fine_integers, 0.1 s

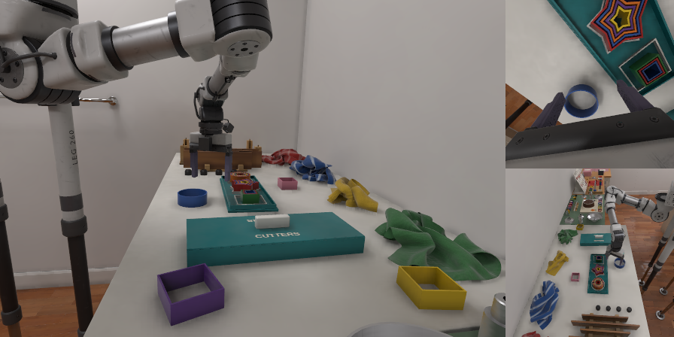R 424 343 74, 0 1 -100, 100 -8 0, 94. Base. Camera 727 -426 272, -22 95 -21, 97 23 4
42411,34280,7417,-23050,-21311,-100,9398,0,0,0

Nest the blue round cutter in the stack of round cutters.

39646,30695,6717,-22387,-22004,-99,9398,8,26,1
